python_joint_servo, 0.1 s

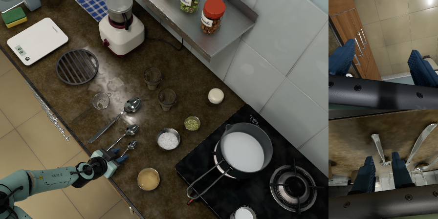R joints 101 -59 92 143 -20 -14 73, 322 -246 28, 55 -44 -71, 62 78 0, 31. L joints -51 -7 -17 81 -25 107 46, 244 192 359, 0 0 -100, -36 93 0, 94. Torso joints 269. Camera -56 -373 1250, 43 -2 -90, 6 -100 5
right.servo_j([1.771, -1.022, 1.608, 2.495, -0.341, -0.247, 1.267])
right.gripper.move(0.031)
left.servo_j([-0.882, -0.118, -0.298, 1.414, -0.434, 1.873, 0.799])
left.gripper.move(0.094)
torso.move(0.269)

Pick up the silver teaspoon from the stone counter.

right.servo_j([1.784, -1.036, 1.623, 2.498, -0.330, -0.263, 1.271])
